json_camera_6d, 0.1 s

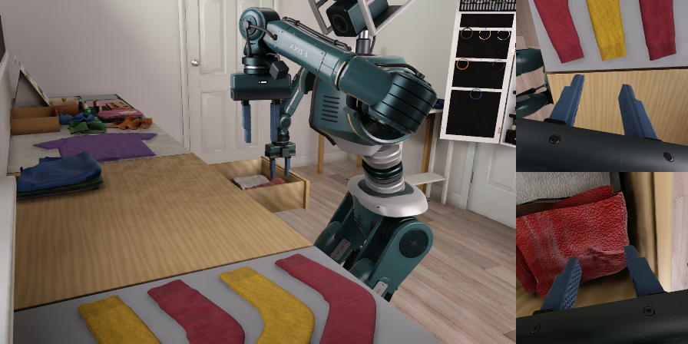R 85 7 1831, -1 95 31, 90 -13 42, 50. L 6 -72 927, 1 96 28, -98 6 -16, 41. Base. Camera 1337, 1 -95 -30
{"right": {"position": [0.085, 0.007, 1.831], "rotation": [-0.438, -0.281, 0.854, 0.899, -0.131, 0.418], "gripper": 0.050}, "left": {"position": [0.006, -0.072, 0.927], "rotation": [0.173, 0.278, -0.945, -0.985, 0.057, -0.163], "gripper": 0.041}, "base": [0.000, 0.000, 0.000]}

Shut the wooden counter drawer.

{"right": {"position": [0.083, -0.008, 1.826], "rotation": [-0.442, -0.281, 0.852, 0.897, -0.133, 0.421], "gripper": 0.050}, "left": {"position": [0.006, -0.072, 0.927], "rotation": [0.173, 0.278, -0.945, -0.985, 0.057, -0.163], "gripper": 0.041}, "base": [0.000, 0.000, 0.000]}
